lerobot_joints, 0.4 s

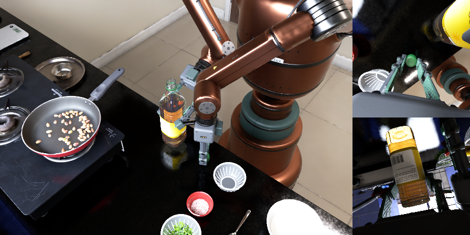R joints 127 38 -122 121 -147 69 -46, 652 -79 128, 91 4 -42, -5 100 0, 74. L joints 124 28 -129 86 136 -49 172, 649 60 25, 0 0 -100, -87 -50 0, 35. Torso joints 340. Camera 1183 440 924, -49 -46 -74, -66 75 -3
{"right_j1.pos": 126.9, "right_j2.pos": 38.4, "right_j3.pos": -122.1, "right_j4.pos": 121.5, "right_j5.pos": -147.0, "right_j6.pos": 68.9, "right_j7.pos": -46.2, "right_grip.pos": 54, "left_j1.pos": 124.1, "left_j2.pos": 27.9, "left_j3.pos": -128.8, "left_j4.pos": 86.4, "left_j5.pos": 136.1, "left_j6.pos": -49.3, "left_j7.pos": 172.2, "left_grip.pos": 26, "t1.pos": 340.4}

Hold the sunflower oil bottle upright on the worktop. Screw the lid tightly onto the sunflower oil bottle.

{"right_j1.pos": 126.8, "right_j2.pos": 38.4, "right_j3.pos": -122.1, "right_j4.pos": 121.4, "right_j5.pos": -147.1, "right_j6.pos": 68.8, "right_j7.pos": -46.2, "right_grip.pos": 51, "left_j1.pos": 128.5, "left_j2.pos": 30.4, "left_j3.pos": -125.0, "left_j4.pos": 85.7, "left_j5.pos": 137.7, "left_j6.pos": -56.4, "left_j7.pos": 170.1, "left_grip.pos": 22, "t1.pos": 340.4}
